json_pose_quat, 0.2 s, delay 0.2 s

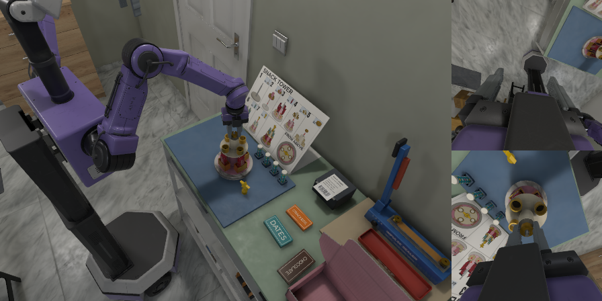R 505 -302 212, 0 0 -100, -84 54 0, 27. L 443 226 543, 0 0 -100, 0 -100 0, 94. Base. Camera -56 -882 1056, 43 48 -76, 74 -67 0
{"right": {"position": [0.505, -0.302, 0.212], "rotation": [0.000, 0.478, -0.878, -0.002], "gripper": 0.027}, "left": {"position": [0.443, 0.226, 0.543], "rotation": [0.000, -1.000, 0.000, -0.001], "gripper": 0.094}, "base": [0.000, 0.000, 0.000]}

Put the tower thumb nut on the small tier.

{"right": {"position": [0.506, -0.303, 0.212], "rotation": [-0.001, 0.164, -0.986, -0.002], "gripper": 0.000}}
